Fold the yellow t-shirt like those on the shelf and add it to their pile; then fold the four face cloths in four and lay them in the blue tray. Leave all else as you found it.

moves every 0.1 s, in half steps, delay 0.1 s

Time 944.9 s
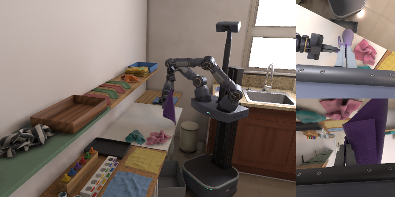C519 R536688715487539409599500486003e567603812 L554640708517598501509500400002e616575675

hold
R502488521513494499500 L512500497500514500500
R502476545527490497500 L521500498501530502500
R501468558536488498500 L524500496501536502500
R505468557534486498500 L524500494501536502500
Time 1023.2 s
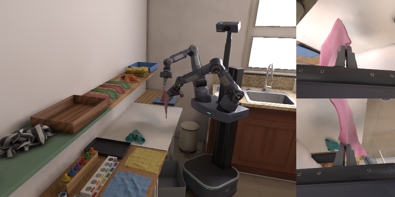C519 R539645748489591459596500473004e610569810 L547663704475587542413499450003e623575647

R501520497486486504500e487526530 L505470481474520485500
R503522497486486504500 L507472480475520487500
R504524494486486504500 L506472484474520489500
R505526491486486502500 L505472487472520490500
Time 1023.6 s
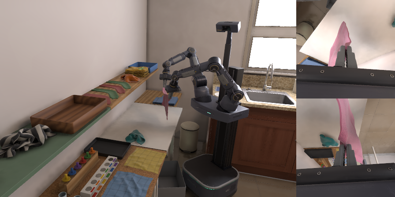C519 R539651747492585449599500484004e607575817 L547656700490596525406500465003e621574653

R504526490486486502500 L504472490470522491500
R504526490484486503500 L502474490473522492500
R504526490486486502500 L502474490473520492500
R506528489484486503500 L504472490473518492500
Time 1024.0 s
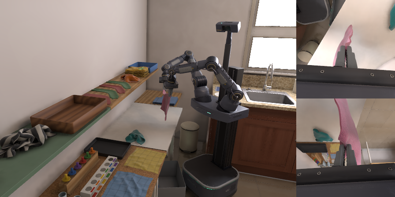C519 R539656746496580440600499492004e603585824 L547652698497600509403500477003e618574661

R506534482481484502500 L504470494473512492500
R507540475477480501500 L503470497473506494500
R507544471474478500500 L502470499472502497500
R507544471473480498500 L502470499474500496500
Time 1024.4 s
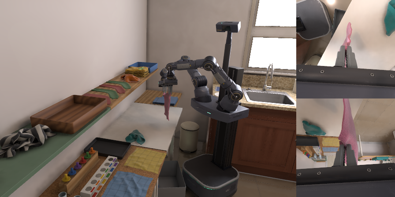C519 R540665741504569428600500505004e596602831 L547646697502599490402500483003e617575670

R507542466473488498500 L502472504484500498500
R509542459473496498500 L501476506
R510540457472500497500 L501478508
R510538461472500497510 L502480510
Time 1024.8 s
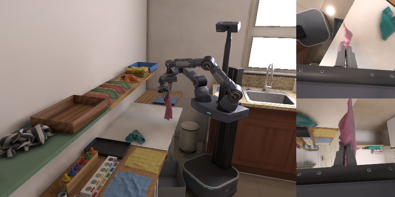C519 R541675732509552415599499511004e590621835 L547640699503598483402500483003e616576675

R506524478482500499506 L501488508
L502494504
hold
R504496498500500500510
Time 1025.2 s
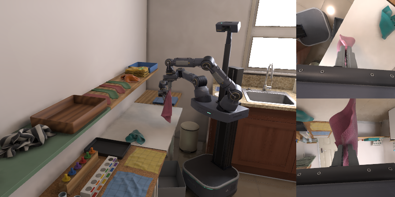C519 R542677731509547412599500511010e590630836 L547639700503598483402500483003e616576676

hold
R502498499
hold
R503498501501500502510
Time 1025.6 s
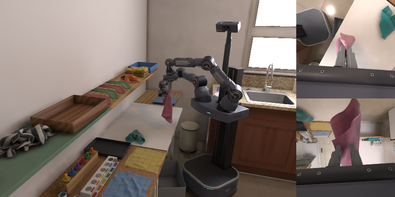C519 R541677731510547412599500511027e590630836 L547639700503598483402500483003e616576676

hold
R503498503500502500500
R502494525497506499500
R500488552497510499500
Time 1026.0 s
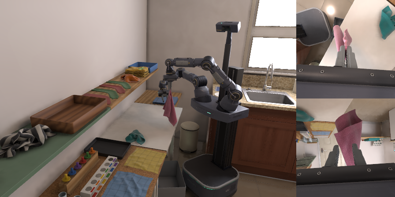C519 R541676734507546411600500508030e592630837 L546640700503599483402500483003e616576676

R501486569496512500500
R502486571496512500500
R502486566496512500500
R500486561496512502500
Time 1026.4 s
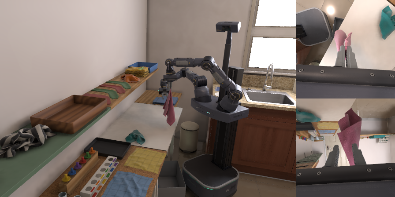C519 R541674747500544410600500500030e605629841 L547639700503599483402500483003e616576676

R502492540496508502500
R503496516
hold
hold
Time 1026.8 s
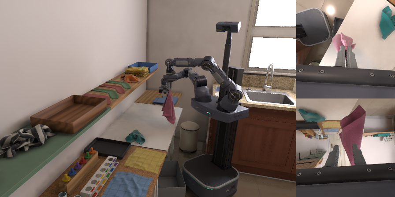C519 R541673752497542409600500497030e610630842 L547640700503599483402500483003e616576676

hold
hold
hold
L504498498
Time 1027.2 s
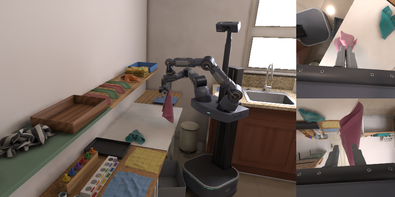C519 R541673752497542409600500497030e610630842 L547640700503598483402500483003e616576676

hold
hold
hold
hold
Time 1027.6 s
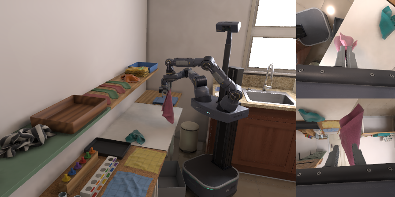C519 R541673752497542409600500497030e610630842 L547639700503599483402500483003e616576676

hold
hold
hold
hold
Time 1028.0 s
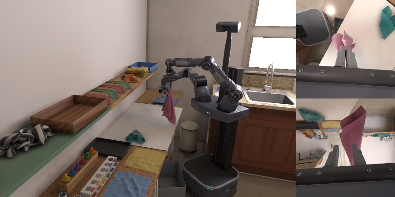C519 R541673752497542409600500497030e610630842 L547639700503599483402500483003e616576676

hold
hold
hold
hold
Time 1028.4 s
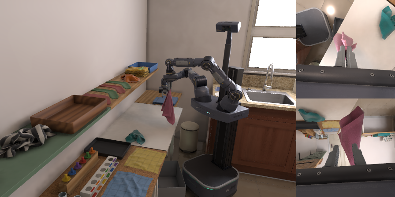C519 R541673752497542409600500497030e610630842 L547639700503599483402500483003e616576676

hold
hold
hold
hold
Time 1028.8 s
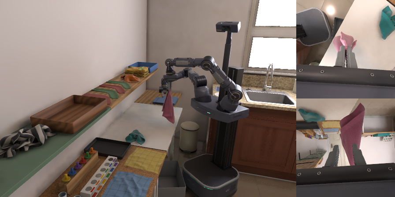C519 R541673752497542409600500497030e610630842 L547640700503599483402500483003e616576676

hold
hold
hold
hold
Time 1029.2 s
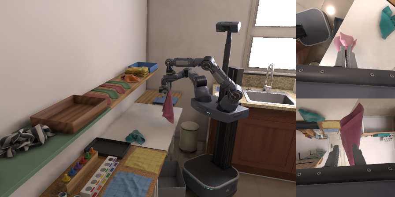C519 R541673752497542409600500497030e610630842 L547640700503599483402500483003e616576676

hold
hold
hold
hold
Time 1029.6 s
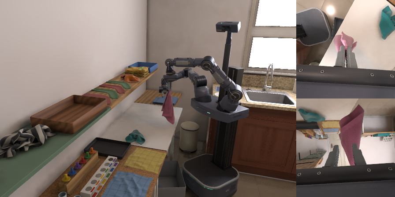C519 R541673752497542409600500497030e610630842 L547640700503598483402500483003e616576676

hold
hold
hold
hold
R503500497500498500500 L502498504500516500500
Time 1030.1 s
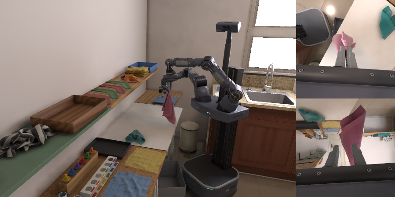C519 R541673752497542409600500497030e610630842 L547640700503599483402500483003e616576676

R504500494 L499498507500532500500
R506502493500496500500 L497500508500542500500
R508502494500494500500 L498500505500540500500
R507502495 L500498504500540500500
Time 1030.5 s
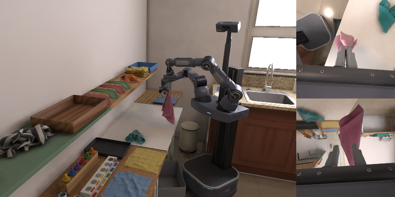C519 R542674751500542409600500500030e608631842 L546640701499598483400500508003e616576675

R506500493497496499500 L501498506500540500500
R508500492497494499500 L501498506500542500500
R506502493 L501498506500542500500
R506502493501496502500 L498496505501542502500
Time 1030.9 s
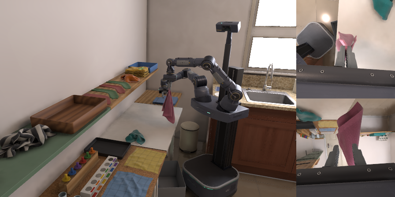C519 R542674750503541409600499503030e607632842 L545640703494598483407501536003e617575673

R506502493500496500500 L498498505501540502500
R507502495500494500500 L500498504500542500500
R507502495500494500500 L500498504500542500500
R506502493500494500500 L501498506500542500500
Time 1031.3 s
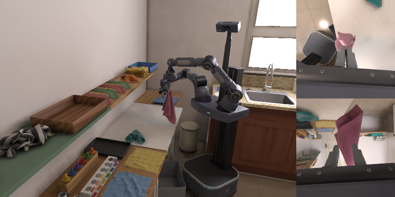C519 R543675749506541409600500507030e605633841 L544640704490598486421500561003e617574671

R506502493498496501500 L500498504500540500500
R506502493498496501500 L498498505500542500500
R507502495500496500500 L500498504502540499500
R507500495500494500500 L501498506503540501500
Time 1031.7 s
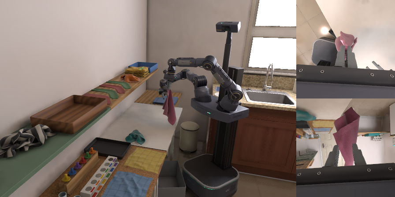C519 R544676748509540409600500509030e603634841 L543640705487599489439501579003e617574668

R506500493500494500500 L500498504501540502500
R506502493 L498498505500540500500
R506502493500496500500 L498500505500542500500
R507502495498494501500 L499500507500542500500
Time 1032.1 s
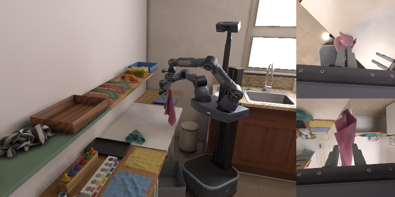C519 R544677746512540409599500513030e602635840 L542640706484599494468500595003e617575666

R506502493498494501497 L500498504500542500500
R507502495500496500497 L501498506500540500500
R506502493500496500497 L500498504500542500500
R508502492500494500500 L501498506500540500500
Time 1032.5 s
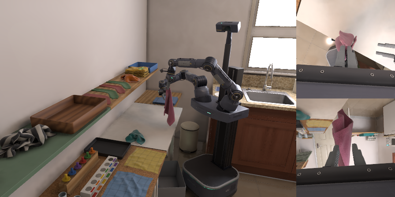C519 R545677745515540409599500516027e600636840 L542640708483599499493500600003e616576663

R506502493e488496497 L498498505500540500500
R507502495500496500500e490488496 L499498507501540502500
R507500495498496501500e490490498 L500498504501538502500
R505498496498496501500 L501498502500526500500
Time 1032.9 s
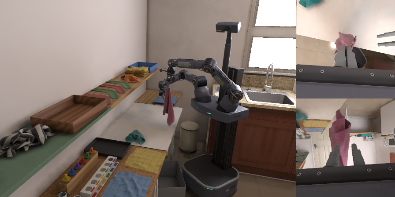C519 R546678744519539410598500520027e598635839 L541639709483598504524500597003e615578661

hold
hold
hold
hold
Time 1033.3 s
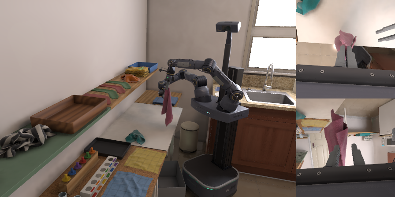C519 R546678744519539410598500521027e597635839 L541640709484599504529500596003e614578661

hold
hold
R504498498
hold
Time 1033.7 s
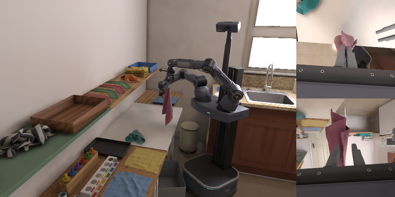C519 R546678744519539410598500521027e597635839 L541640709484599504529500596003e614578661

hold
R502498499
hold
hold
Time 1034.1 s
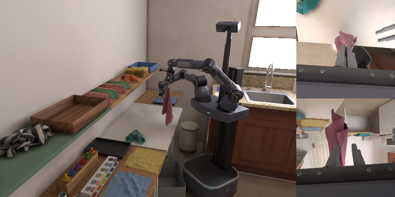C519 R546678744519539410598500521027e597635839 L541640709484599504529500596003e614578661

hold
hold
hold
hold
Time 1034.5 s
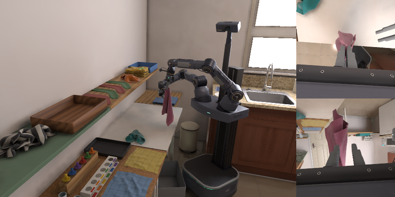C519 R546678744519539410598500521027e597634839 L541640709484599504529500596003e614578661

hold
hold
hold
hold
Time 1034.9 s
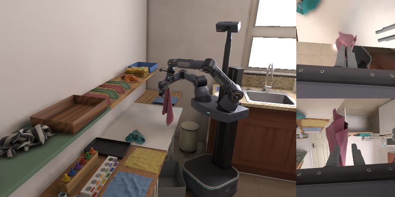C519 R546678744519539410598500521027e597635839 L541640709484599504529500596003e614578661

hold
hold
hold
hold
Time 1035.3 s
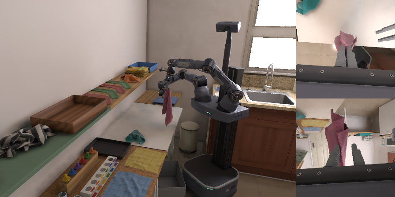C519 R546678744519539410598500521027e597635839 L541640709484599504529500596003e614578661

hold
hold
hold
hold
